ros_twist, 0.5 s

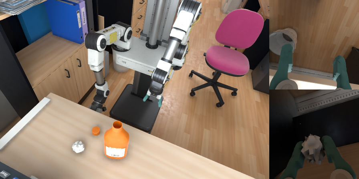R 530 -147 616, 85 3 -53, -2 100 3, 28. L 370 157 802, 0 0 -100, 0 100 0, 72. Camera 964 212 1512, -65 -18 -73, -38 92 11

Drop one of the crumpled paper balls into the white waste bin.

right_twist: {linear: {x: 0.210, y: 0.080, z: -0.119}, angular: {x: -0.01, y: -0.31, z: 0.17}}
right_gripper: {position: 0.022}
left_twist: {linear: {x: 0.000, y: 0.000, z: 0.000}, angular: {x: 0.00, y: 0.00, z: 0.00}}
left_gripper: {position: 0.072}
